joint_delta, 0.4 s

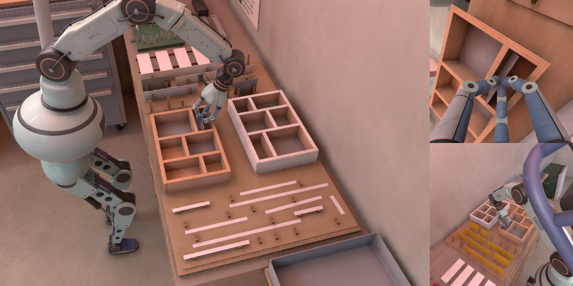R joints 19 43 80 -5 76 -16, 425 -189 73, -46 3 -89, 89 -1 -46, 1, tips 0 -10 146, 7 5 147, -7 5 147. Torso joints 274. Base. Camera 206 -1271 1079, 17 68 -72, 97 -25 0

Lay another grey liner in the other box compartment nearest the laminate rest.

R500500500500500500516t500493500i508504500m492504500 B500500500
